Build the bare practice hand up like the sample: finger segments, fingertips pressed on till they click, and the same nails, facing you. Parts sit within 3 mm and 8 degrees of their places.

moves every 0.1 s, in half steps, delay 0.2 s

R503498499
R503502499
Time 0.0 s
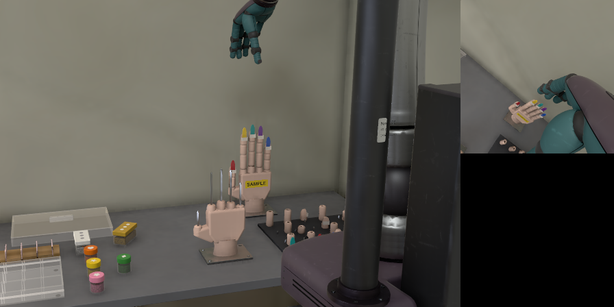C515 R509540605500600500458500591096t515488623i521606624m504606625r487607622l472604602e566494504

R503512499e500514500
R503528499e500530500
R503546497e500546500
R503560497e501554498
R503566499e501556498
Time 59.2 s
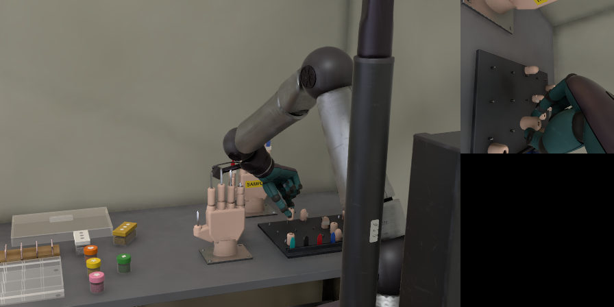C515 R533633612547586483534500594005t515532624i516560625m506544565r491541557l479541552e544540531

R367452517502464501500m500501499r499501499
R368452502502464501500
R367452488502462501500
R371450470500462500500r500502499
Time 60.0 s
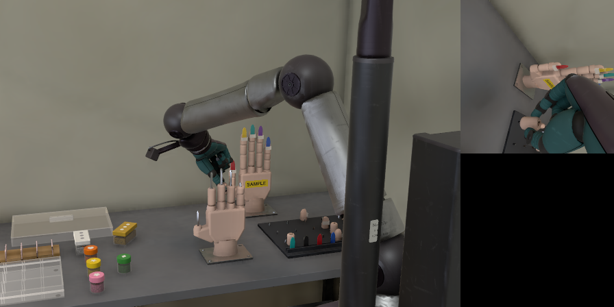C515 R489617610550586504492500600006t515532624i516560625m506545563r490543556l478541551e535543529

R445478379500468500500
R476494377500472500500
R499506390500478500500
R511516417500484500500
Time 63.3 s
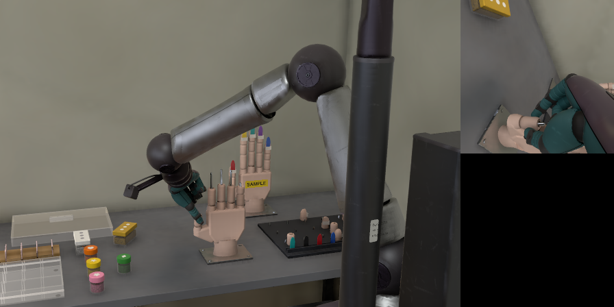C515 R482628582548586515470500595007t516531624i515561625m506545563r490543556l478541551e538537518

Rt500495500i500507500m500501504r500496504l501497503
Rt500497500m500499504r500499505l500498505
Rm500498507r500499503
R503496499m500498506r500500506l500500502
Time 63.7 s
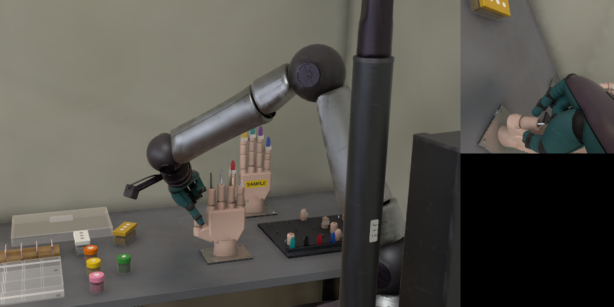C515 R482628582548586515470500595016t515525624i516568625m506545566r490541558l479539553e538537518

R503494499m500500502l501500502
R503480499m500500502
R503462499502502501500m500500502r500500502l501500502
R502432501501510503500m500500502l500500502
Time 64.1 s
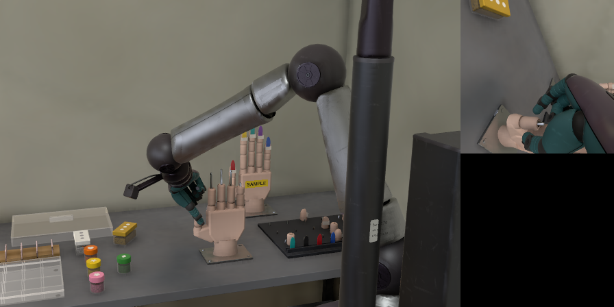C515 R482628582548586515470500595016t515525624i516569625m506544571r490540565l478539557e539537518

R504402502501518507500m500500502
R515380505502528510500
R531368509503534512500
R554376516502540514500
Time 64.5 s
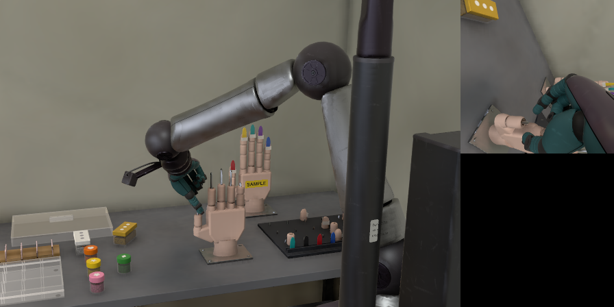C515 R482617583547587513475499597016t515525624i516569625m507543573r490540566l478539559e542535515

R580394523502542514500
R604424532502544516500
R621458537504546515500
R631496539503546517500
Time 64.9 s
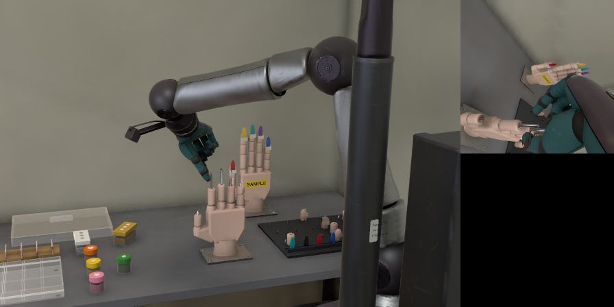C515 R490599585542590505496496600016t515525624i516569625m507543574r490540566l478539559e549532512

R631530539504546515500
R626556537503546517500
R617576533503548517500
R607590531503548517500
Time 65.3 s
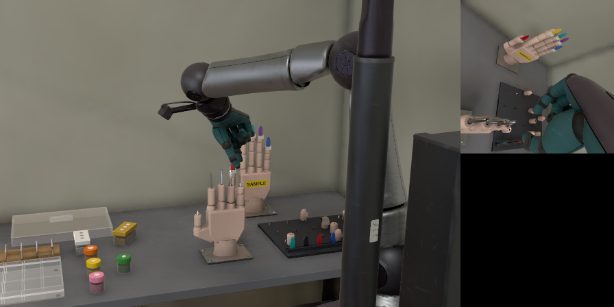C515 R512599592533594496525495597016t515525624i516569625m507543574r490540566l478539559e556531509

R597602528504546515500
R588612524504544515500
R578620522504542515500
R567620517503538512500
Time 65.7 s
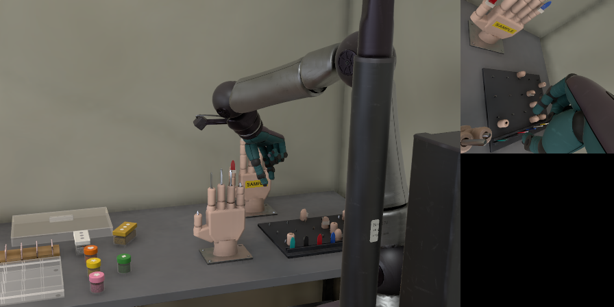C515 R526613596524597491547497588016t515525624i516569625m507543574r490540566l478539559e556531512

R553616513503534512500
R538600508502526510500
R524580504e480516539
R513554501e487512529
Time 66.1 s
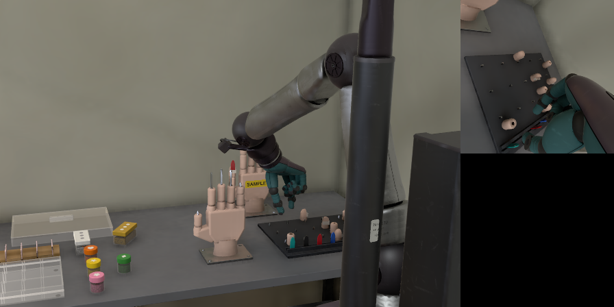C515 R536634599514598488565500576016t515525624i516569625m507543574r490540566l478539559e551533519

R507530499
hold
hold
hold
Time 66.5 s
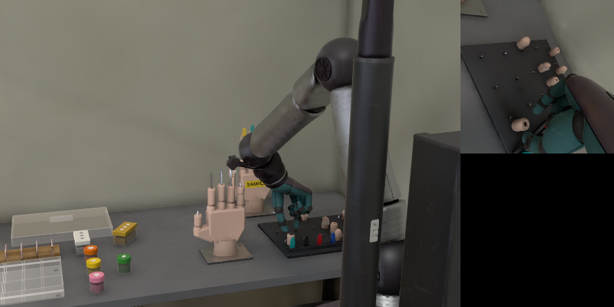C515 R538641599512599488568500574016t515525624i516569625m507543574r490540566l478539559e550535522

hold
R501512503
R501524503501500498500
R501532503
R502530501
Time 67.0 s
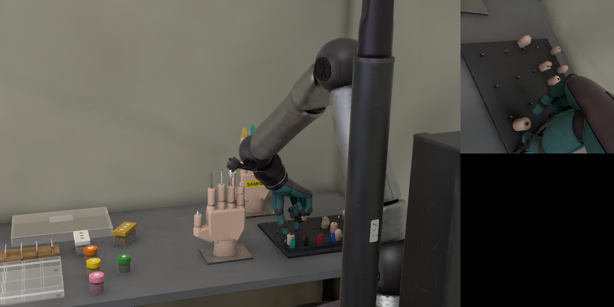C515 R538642599512599488568500574016t515525624i516569625m507543574r490540566l478539559e549535523

R503520499500500500500
hold
R501504498
hold
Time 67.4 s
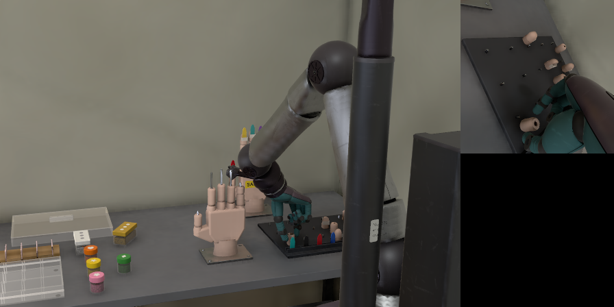C515 R538646600513598488568500574016t515525624i516569625m507543574r490540566l478539559e547536525

hold
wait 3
Rt500505500i500496500
hold
Ri500495500
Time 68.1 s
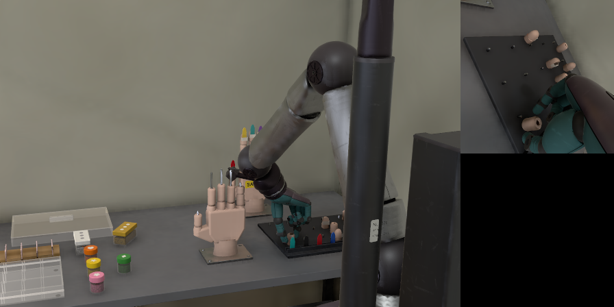C515 R538647599513598488568500574016t515525624i516569625m507543574r490540566l478539559e547537525

Rt500504500i500495500
Rt500504500i500495500
Ri500495500
Rt499504500i500495500
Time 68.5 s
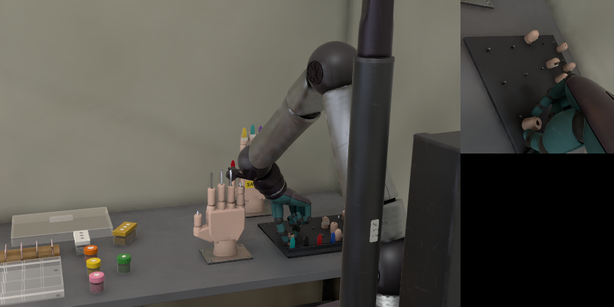C515 R538647599513598488568500574008t515531624i516563626m507543574r490540566l478539559e547537525

Rt500502499i500496499
Rt500507498i501493498m500500498r500500498l501501499
Rt501508497i501492497m500500497r500500497l501501497
R503496499t501510497i501491497
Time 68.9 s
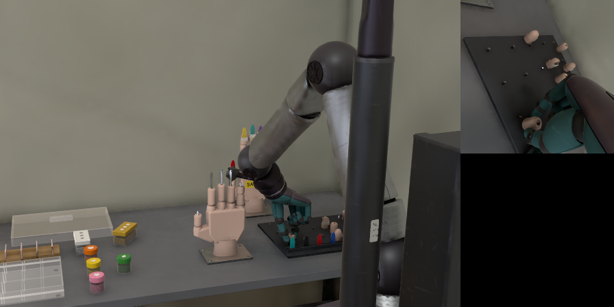C515 R538647599513598488568500574005t515531625i515561626m507543574r490540566l478539559e547537525

R503490499m500500497r500500497
R503474499m500500497r500500497l500500498
R502450501500496500500t501509498m500500497l500500498
R498420499500490500500m500500497r500500497l500500498
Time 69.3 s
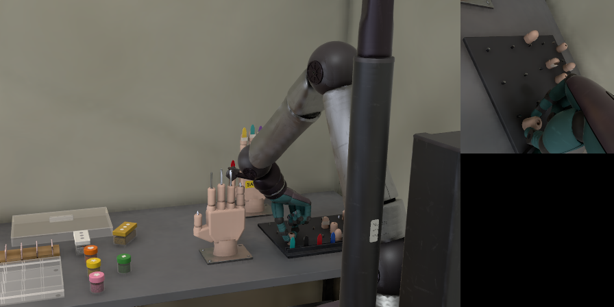C515 R538645599513598488568500574004t515532624i516560625m507544570r490540562l479540556e548536525

R493392497500484500500m500500497l500501498
R480376491500480500500
R465370486500476500500m500500497r500501497l500501498
R446372482500474500500
